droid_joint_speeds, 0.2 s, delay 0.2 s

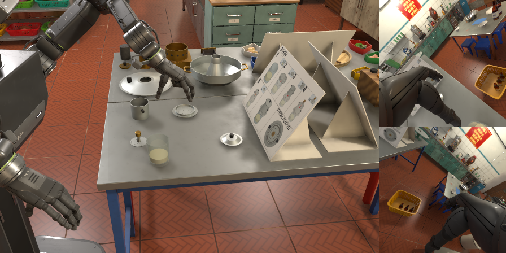R joints 38 117 -23 120 104 -58 21, 397 -416 292, 0 0 -100, 100 0 0, 81, tips 13 -10 103, 18 89 104, 3 90 105, -11 90 102, -24 88 86. L joints 136 28 -124 103 92 -59 71, 552 93 285, 1 0 -100, -100 0 -1, 81, tips 13 11 103, 20 -89 104, 5 -90 105, -8 -33 56, -18 -32 50. Torso joints 682. Base. Camera 726 -898 836, -11 83 -55, 99 13 0

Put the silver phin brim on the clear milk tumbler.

[0.01, 0.00, -0.03, 0.01, -0.01, 0.02, 0.00, 0.00, 0.000, 0.000, 0.000, 0.000, 0.000, 0.000, 0.000, 0.000, 0.000, 0.000, 0.000, 0.000, 0.000, 0.000, 0.000, -0.29, 0.68, 0.05, 0.23, -0.47, -0.03, -0.23, 0.00, 0.000, 0.000, 0.000, 0.000, 0.000, 0.000, 0.000, 0.000, 0.000, 0.000, 0.000, 0.000, 0.000, 0.000, 0.000, 0.005, 0.000, 0.000, 0.00]
